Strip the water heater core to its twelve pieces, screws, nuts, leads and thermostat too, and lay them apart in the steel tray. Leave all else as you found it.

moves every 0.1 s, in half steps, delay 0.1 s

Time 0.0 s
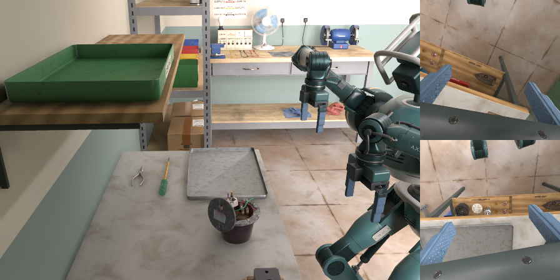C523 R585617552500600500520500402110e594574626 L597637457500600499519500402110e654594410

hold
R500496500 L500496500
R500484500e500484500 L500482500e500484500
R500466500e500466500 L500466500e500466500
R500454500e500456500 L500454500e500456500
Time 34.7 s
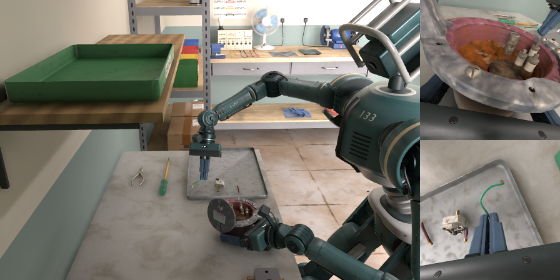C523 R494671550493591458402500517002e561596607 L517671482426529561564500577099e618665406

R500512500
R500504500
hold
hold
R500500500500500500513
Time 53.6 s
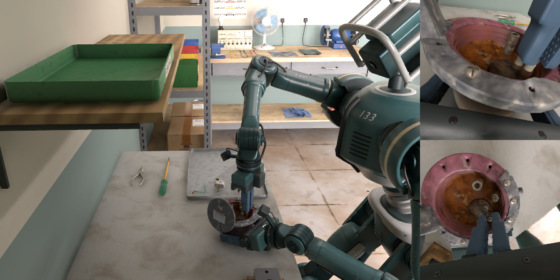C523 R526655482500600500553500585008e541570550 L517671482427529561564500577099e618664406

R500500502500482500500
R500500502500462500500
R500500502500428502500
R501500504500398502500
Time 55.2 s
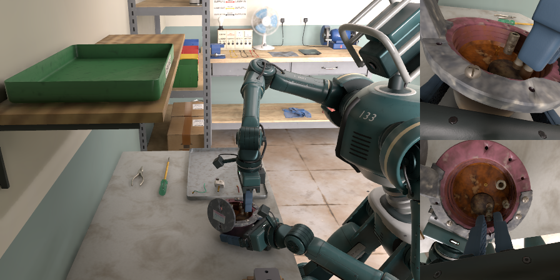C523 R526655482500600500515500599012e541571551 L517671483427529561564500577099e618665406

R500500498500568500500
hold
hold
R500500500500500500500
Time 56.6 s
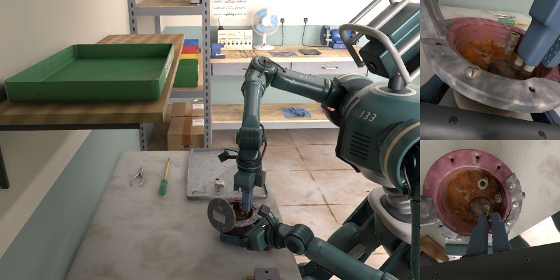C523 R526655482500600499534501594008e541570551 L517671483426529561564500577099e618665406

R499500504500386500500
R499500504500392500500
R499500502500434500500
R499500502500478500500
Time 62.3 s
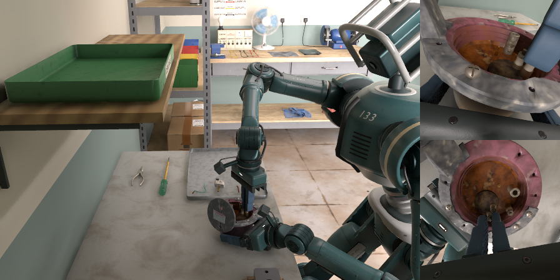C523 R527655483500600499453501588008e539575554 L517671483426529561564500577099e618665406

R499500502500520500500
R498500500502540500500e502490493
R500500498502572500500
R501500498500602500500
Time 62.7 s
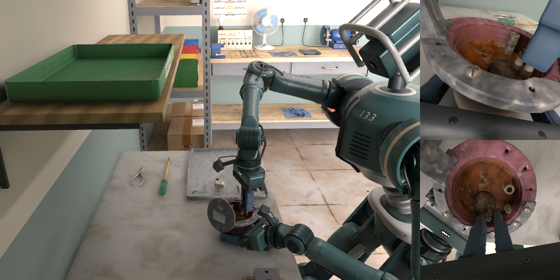C523 R526655483500600500473500596013e540574553 L517671482427529561564500577099e618664406

R500500498500614500500
R498500499500608500500e507478486
R500500498500568500500
R500498500500524500500
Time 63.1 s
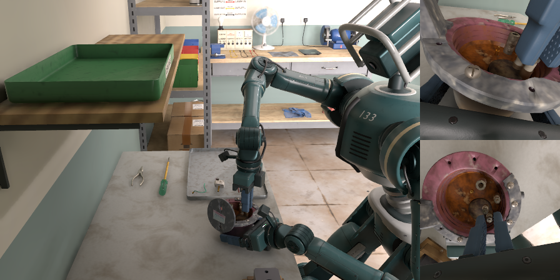C523 R526655482500600500550500587013e541570551 L517671482427529561564500577099e618664406

hold
R500500500
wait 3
R501500498
hold
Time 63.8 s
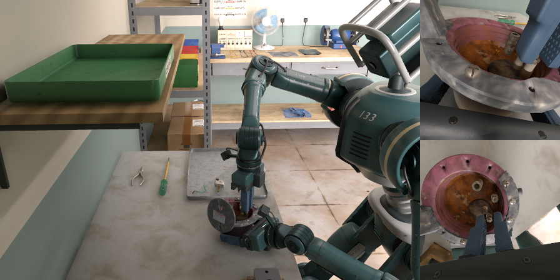C523 R526655482500600500553500585013e541569550 L517671482427529561564500577099e618664406

hold
hold
R500500500500482500494
R500500502500460500500
R500500502500428500500
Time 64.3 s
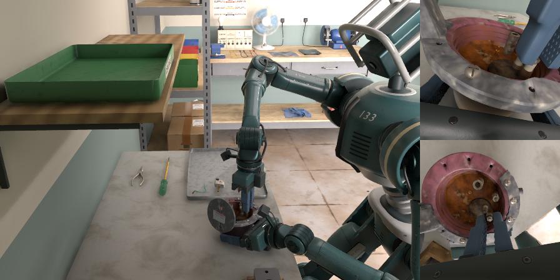C523 R526655482500600500549500587008e541570550 L517671482427529561564500577099e618664406

R501500504500400500500
R501500504500386500497
R499500504500392502500
R499502502500432502500
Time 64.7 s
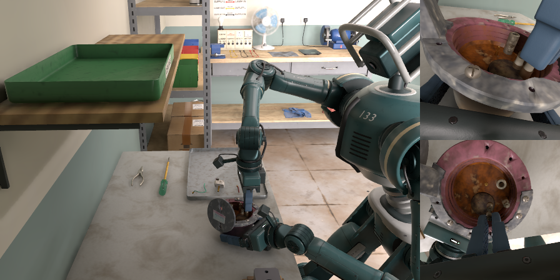C523 R527655482500600500482500598007e540574553 L517671482426529561564500577099e618665406

hold
hold
R498500500500500500500
hold
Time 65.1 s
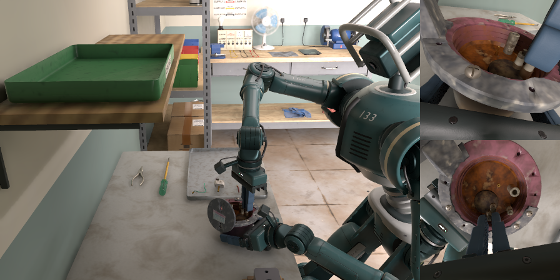C523 R527655483500600500453500588007e540575553 L517671483426529561564500577099e618665406

hold
R500500500500518500505
R500500500500542500500e503488495
R500500498500574500500
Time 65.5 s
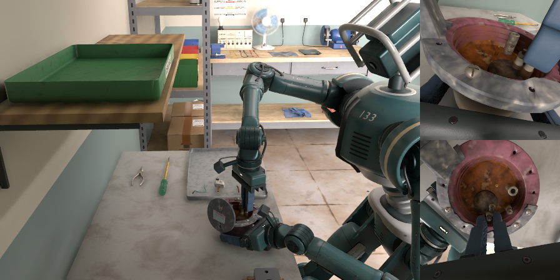C523 R526655483500600500462500593012e540575553 L516671483426529561564500577099e618665406

R500500498500600500500
R501500498500612498500
R500500498501608498500
R500500498500568500500
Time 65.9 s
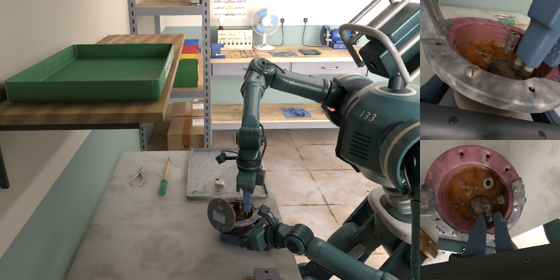C523 R526655482500600500535500594012e540572552 L517671482427529561564500577099e618664406

R500500498500524500500
hold
R500500500
R500500500500496500494
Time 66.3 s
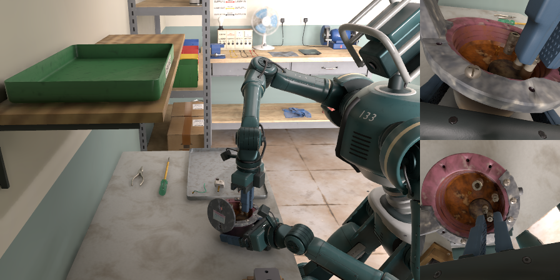C523 R526655482500600500554500584012e541570551 L517671482427529561564500577099e618664406

R500500502500482500500
R502500501500462500500
R502500501500428502500e499504504
R500500502500398502500
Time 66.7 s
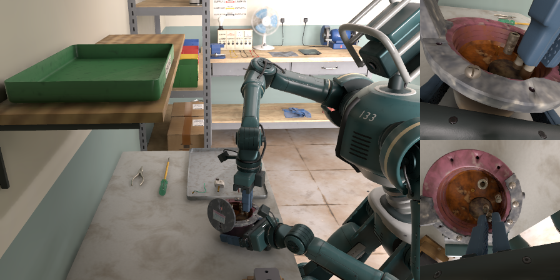C523 R526655482500600500534500594008e541571551 L517671482426529561564500577099e618664406

R500500502500386500500
R501500504500392500500
R500500502500432500500
R500500502
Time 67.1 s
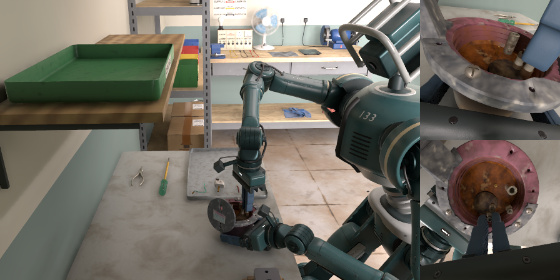C523 R527655483500600500455500589008e540575553 L517671482426529561564500577099e618665406

hold
R499500502500500500500
hold
R500500500500502500505
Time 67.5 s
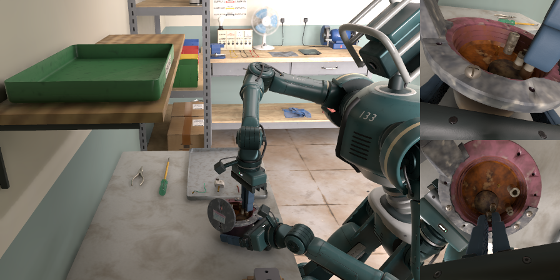C523 R527655483500600499453500588008e540575553 L517671483426530561564500577099e618665406

R500500500500518500500
R500500500502540500500
R500500498502572500500
R500500498500600500500e505478488
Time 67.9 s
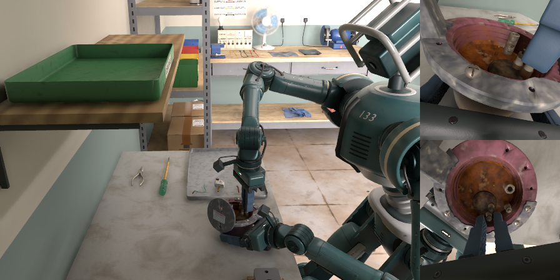C523 R526655483500600500474500597013e540575553 L517671483427529561564500577099e618665406

R500500498500614500500
R500498498500608500500
R500500498500568500500
hold
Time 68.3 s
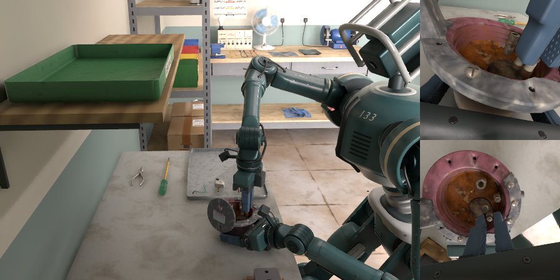C523 R526655482500600500552500585013e541570550 L517671482427529561564500577099e618664406

hold
hold
R500500500500482500494
R502500500500460500500
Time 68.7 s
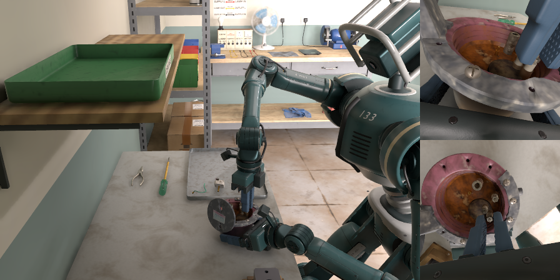C523 R526655482500600500552500586013e541570550 L517671482427529561564500577099e618664406

R502500501500428500500
R500500502500398500500
R501500504500386500500
R501500504500392500497
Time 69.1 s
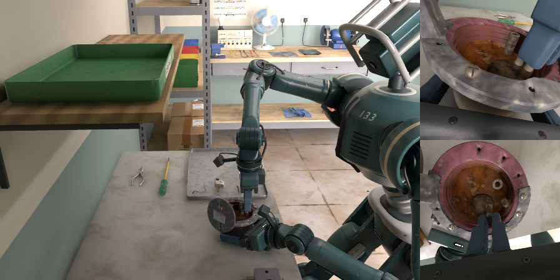C523 R526655482500600500493500600008e540573552 L517671482427529561564500577099e618664406

R500500502500432500500
hold
hold
hold
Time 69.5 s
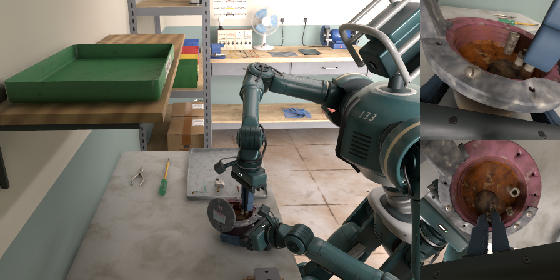C523 R527655483500600500453500588007e539575553 L517671483426529561564500577099e618664406

R500500502500518500505
R500500500500540500500
R500500498500572500500e504484493
R500500498500600500500
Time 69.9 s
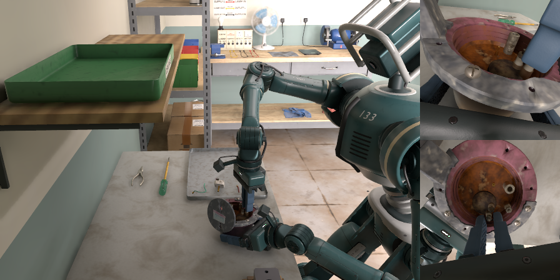C523 R527655483500600500474500596012e540575553 L517671482426529561564500577099e618664406

R500500498500614498500
R500500498500608498500
R498500499502568500500
hold
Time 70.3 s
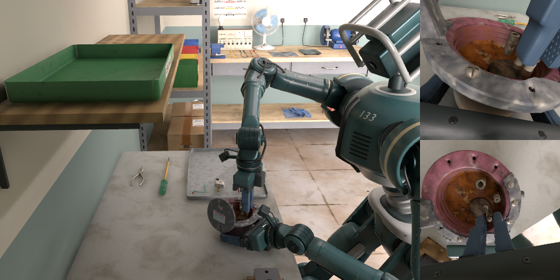C523 R526655482500600500549500587012e541571551 L517671482427529561564500577099e618664406

R500500500500504500500
hold
hold
R502498500500482500494
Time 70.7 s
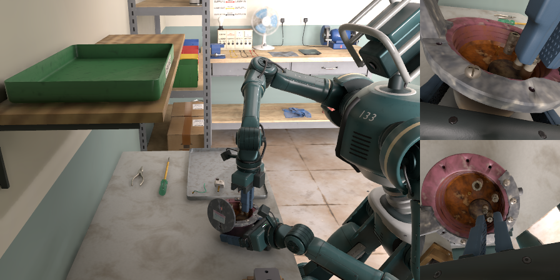C523 R526655482500600500554500584012e541571551 L517671482427529561564500577099e618664406

R502500501500458500500
R500500502500426500500e498508507
R501500504500400500500
R501500504500388500500
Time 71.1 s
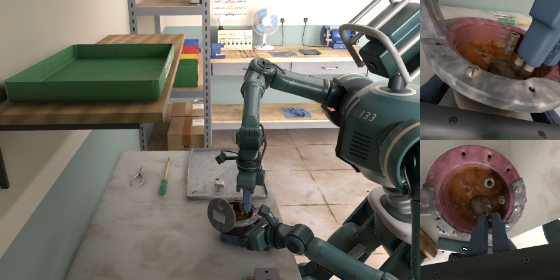C523 R526655482500600500504500600008e540573552 L517671482426529561564500577099e618664406

R501500504500392500500
R500500502500432500500
R500500502500476500500
hold
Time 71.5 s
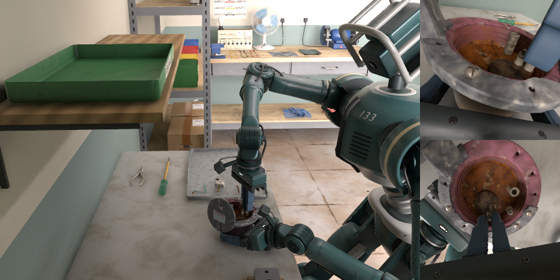C523 R527655483500600499453501588008e539575554 L517671483426529561564500577099e618665406

hold
R500500500502518500505
R500500500502542500500
R500500500500574500500e504482493
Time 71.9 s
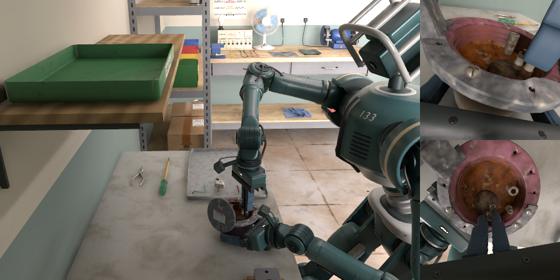C523 R527655483501600500467500594008e540575553 L517671483426529561564500577099e618664406

R500500500500600500500
R498500499502614500500
R498500499502610500500
R500500498500566500500
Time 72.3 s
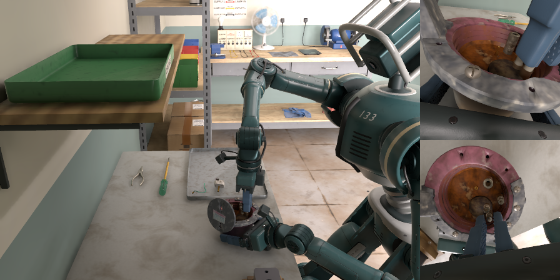C523 R526655482500600500545500589013e541571551 L517671482427529561564500577099e618664406

R500500500500522500500
R500500500
hold
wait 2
R502500500500482500494
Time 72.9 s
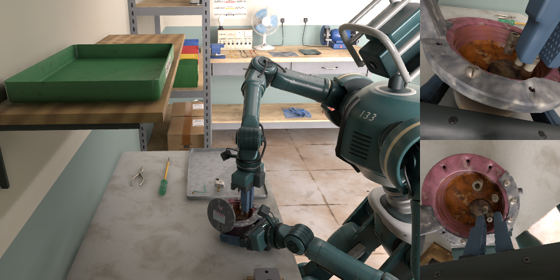C523 R526655482500600500553500585013e541570551 L517671482427529561564500577099e618664406

R502500501500460500500
R500500502500428500500
R501500504500400500500
R501500504500386500500
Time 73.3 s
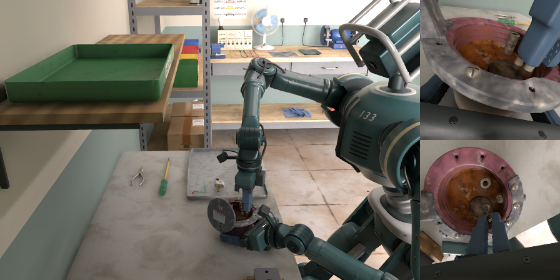C523 R526655482500600500525500597008e540572552 L517671482426529561564500577099e618664406

R501500504500392500497
R500500502500432500500e499504504
R500500502500476500500
hold
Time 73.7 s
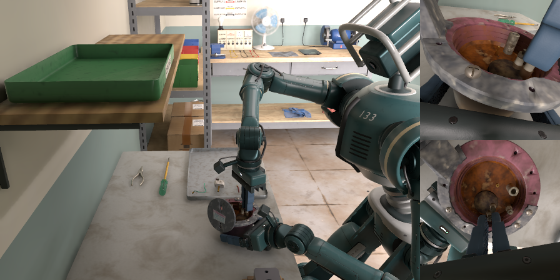C523 R527655483500600500455500589007e540575553 L517671483426529561564500577099e618664406

hold
R500500502500518500505
R500500500500540500500
R500500498502574500500
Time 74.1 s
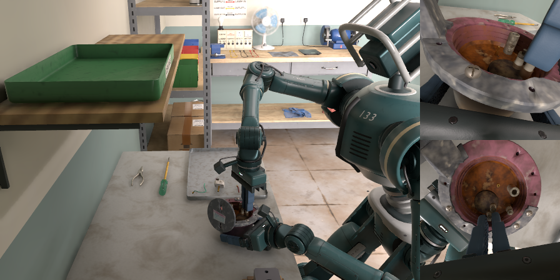C523 R527655483500600499458501591011e540575553 L517671483426529561564500577099e618664406

R500500498502602500500
R500500498500614500500
R500500498500608500500
R500500498500568500500
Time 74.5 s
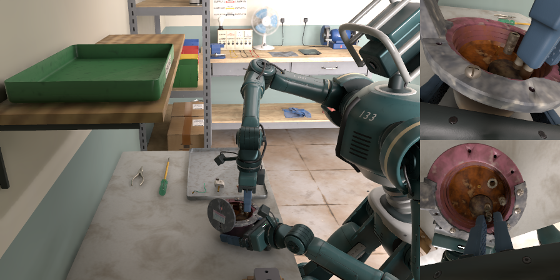C523 R526655482500600500526500597012e540572552 L517671482427529561564500577099e618664406

hold
hold
R500500500500500500500
hold
R500500500500496500494
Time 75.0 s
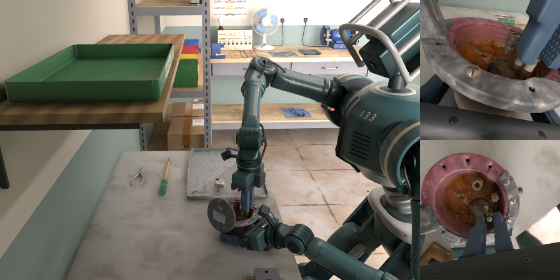C523 R526655482500600500553500585012e541570551 L517671482427529561564500577099e618664406

R500500500500482500500
R500500502500462500500
R500500502500428500500
R501500504500398500500e498510507
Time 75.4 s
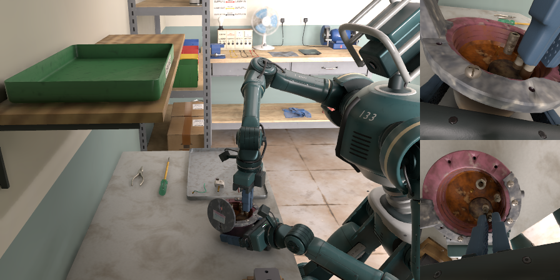C523 R526655482500600500533500594008e540572552 L517671482427529561564500577099e618664406

R501500504500386500500
R501500504500392502500
R501500504500434500500
R500500502502478500500
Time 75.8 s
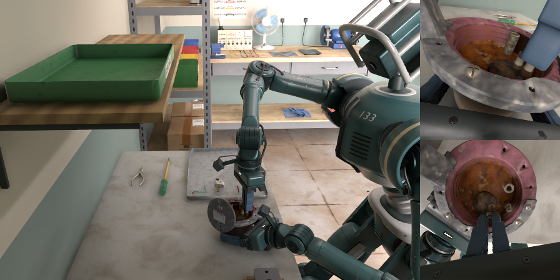C523 R527655483500600499457501590008e540575554 L517671483426529561564500577099e618665406

hold
R499500502500500500500
hold
hold
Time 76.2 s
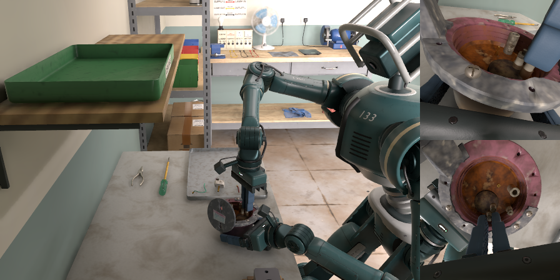C523 R527655483500600500453500588008e540575553 L517671483426529561564500577099e618665406

R500500500502518500505
R500500500502542500500
R500500500500574500500
R500500498500600500500
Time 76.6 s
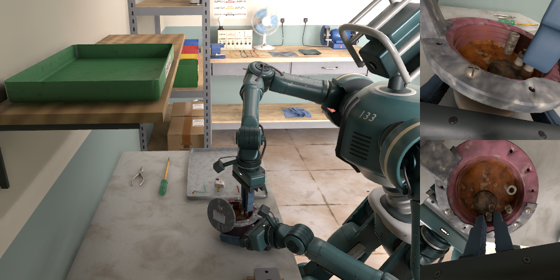C523 R526655483500600500467500594013e540574553 L517671482426529561564500577099e618665406

R500500498500612500500
R499500496500608500500
R500500498500568500500
R500500500500524500500
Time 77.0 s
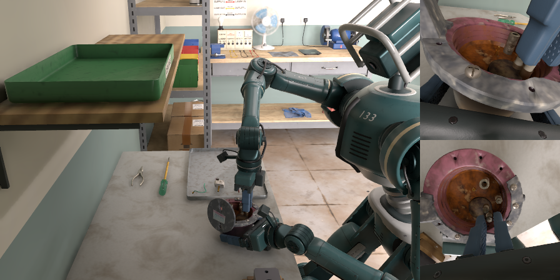C523 R526655482500600500544500590013e541571551 L517671482427529561564500577099e618665406

hold
R500500500
R500500500500496500494
R500500500500482500500
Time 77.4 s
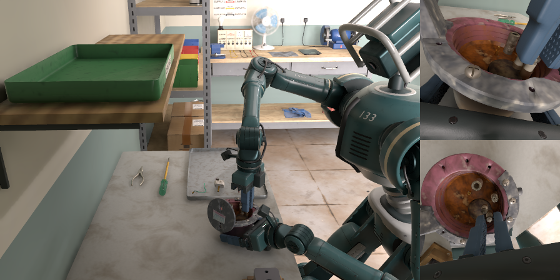C523 R526655482500600500553500585013e541571551 L517671482427529561564500577099e618665406

R502500501500462500500
R502500501500428500500e498508507
R501500504500398500500
R501500504500386500497
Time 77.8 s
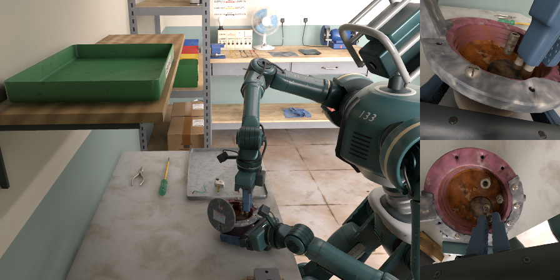C523 R526655482500600500525501597008e540572552 L517671483426529561564500577099e618665406

R501500504502392500500
R500500502502432500500
R500500502500476500500
hold
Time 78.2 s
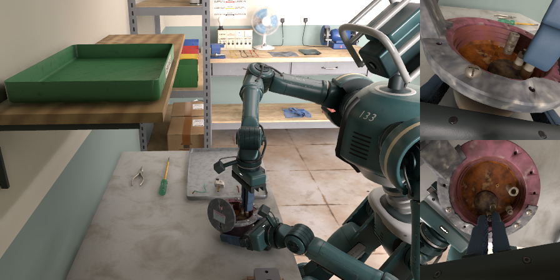C523 R527655483500600500454500589007e539576554 L517671483426529561564500577099e618665406

hold
R500500502500518500505
R500500502500542500500
R500500500502574500500e504484491
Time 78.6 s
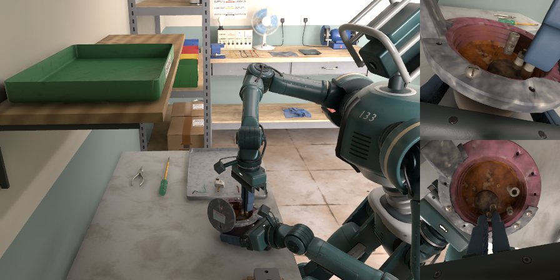C523 R527655483500600499458501591008e539576554 L517671483426529561564500577099e618665406

R499500496502602500500
R499500496500614500500
R500500498500608500500
R500500500500568500500
